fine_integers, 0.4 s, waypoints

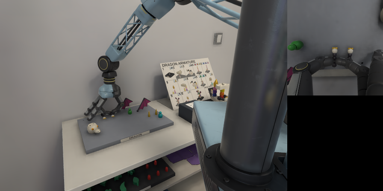R 514 623 27, -4 6 -100, -61 79 7, 4, tips 0 -17 158, 30 119 162, 0 11 161, -30 124 158. Camera -233 291 409, 93 17 -34, 17 -98 -4
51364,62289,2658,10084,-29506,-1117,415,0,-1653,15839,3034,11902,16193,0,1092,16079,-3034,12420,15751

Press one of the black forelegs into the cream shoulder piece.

51363,62335,3252,10087,-29506,-1113,5,0,-1249,15613,3034,11814,16241,0,460,15743,-3034,11569,16405
